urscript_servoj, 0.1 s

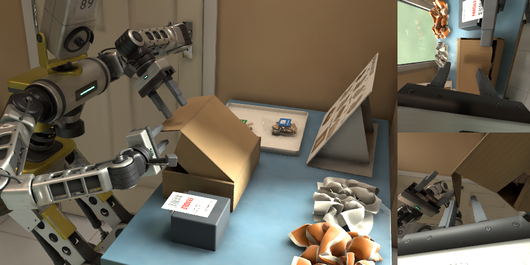R joints 56 63 -49 96 -19 66 -8, 436 -163 178, -3 100 0, 34 1 -94, 32. L joints 115 3 -80 95 -108 91 -10, 448 -99 235, 68 -15 -71, -70 15 -70, 56. Torso joints 229. Base. Camera 930 -1189 717, -32 85 -42, 93 36 1
servoj([0.9756, 1.0987, -0.8612, 1.6806, -0.3340, 1.1475, -0.1415]) # right
rq_move(182) # right
servoj([2.0154, 0.0469, -1.3966, 1.6499, -1.8765, 1.5943, -0.1783]) # left
rq_move(125) # left
set_torso([0.229])
set_base([0.000, 0.000, 0.0000])

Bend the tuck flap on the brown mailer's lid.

servoj([0.9772, 1.1066, -0.8607, 1.6673, -0.3263, 1.1699, -0.1262]) # right
rq_move(162) # right
servoj([2.0001, -0.0235, -1.4225, 1.6009, -1.9111, 1.5661, -0.1615]) # left
